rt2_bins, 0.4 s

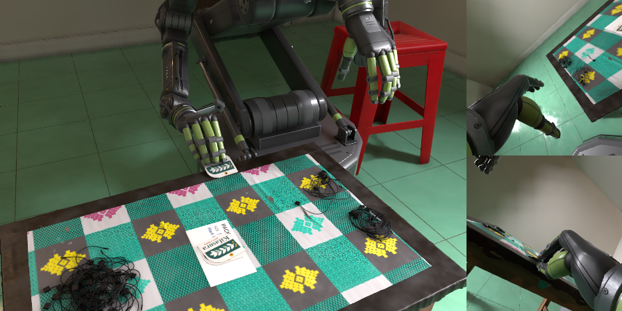R 308 -314 420, 85 5 -53, 53 2 85, 1, tips 15 34 124, 21 48 125, 4 52 124, -13 47 121, -27 48 109. L 358 -25 553, 0 0 -100, -100 0 0, 96, tips 15 12 123, 21 -106 124, 4 -106 125, -13 -107 122, -28 -104 102. Camera 976 -563 901, -77 32 -55, 39 92 0

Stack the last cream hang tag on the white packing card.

0 148 123 153 128 130 127 255 128 128 129 128 124 126 128 126 128 128 128 128 128 128 128 128 128 128 128 128 128 0 128 128 128 128 128 128 128 128 128 128 128 128 128 128 128
